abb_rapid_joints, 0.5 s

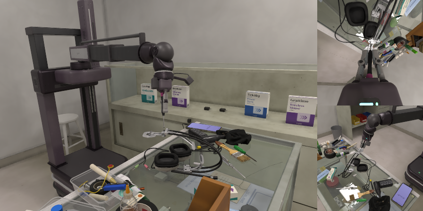R joints 15 243 237 -12 -76 114, 1015 -298 195, 19 -26 -95, 77 -56 31, 10. Torso joints 630. Camera 1438 -846 396, -61 75 -26, 78 63 -3
MoveAbsJ [14.9,243.0,237.5,-11.8,-75.5,113.6], vmax, fine, tool0;
g_MoveTo 9.7;
Set_torso [630.2];

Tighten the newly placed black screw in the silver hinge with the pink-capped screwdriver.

MoveAbsJ [15.0,241.7,236.3,-11.7,-75.4,71.5], vmax, fine, tool0;
g_MoveTo 0.0;
